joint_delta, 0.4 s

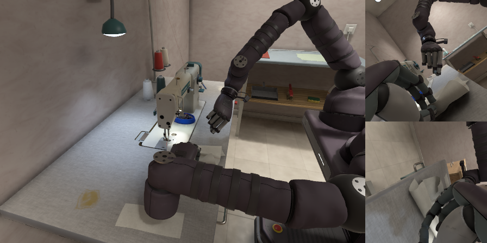R joints -16 40 12 102 28 15 -121, 594 96 806, 53 12 -84, -25 97 -2, 0, tips 17 34 122, 18 47 123, 7 38 66, -9 37 57, -23 35 52. L joints 57 79 86 60 -19 90 -88, 616 283 797, -2 -67 -74, 2 74 -67, 0, tips 17 -40 138, 23 -52 142, 5 -46 139, -12 -43 136, -28 -45 121. Torso joints 404. Camera 510 797 1261, 23 -83 -51, -96 -27 0

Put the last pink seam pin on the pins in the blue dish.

R626512547459529463390500t500505498i501495497m500499500r500499500l500500500 Lt501475489i496520491m500505498r500500500l500500500
